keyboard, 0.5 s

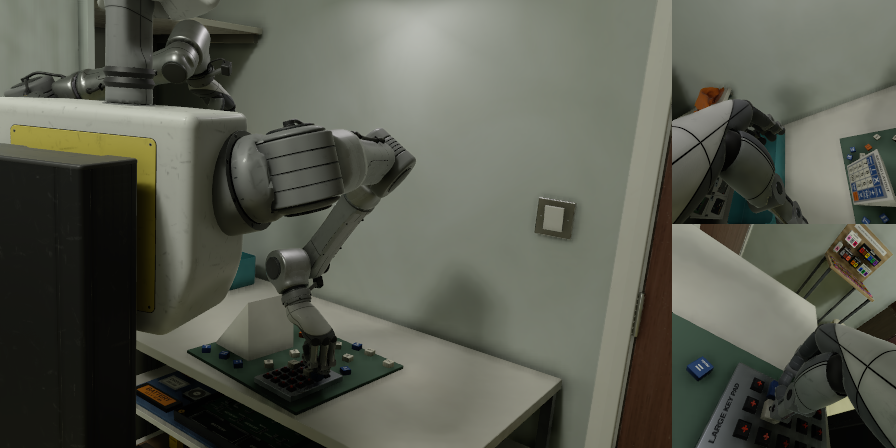R -2 579 1235, 0 100 0, 62 0 -78, 0, tips 18 43 122, 20 58 124, 7 47 80, -11 43 71. L -253 128 1415, 0 100 0, -32 0 -95, 104, tips 9 10 133, 25 -112 135, 6 -113 135, -11 -113 131. Base. Camera 621, 1 20 98, 100 -7 0

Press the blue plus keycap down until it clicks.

R> f16 s1 thumb 0 2 -2 index 0 -4 -3 middle 0 0 -6 ring 0 1 -4
